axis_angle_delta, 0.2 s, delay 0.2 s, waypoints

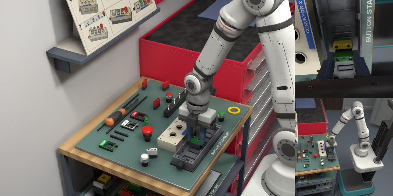R 391 -67 862, 1 0 -100, -100 0 -1, 33. Base. Camera -116 1024 1799, 45 -71 -54, -85 -52 -3

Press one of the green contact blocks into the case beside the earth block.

position: 0.1 -0.1 -1.4; gripper: 0.0
base: 0.0 0.0 0.0
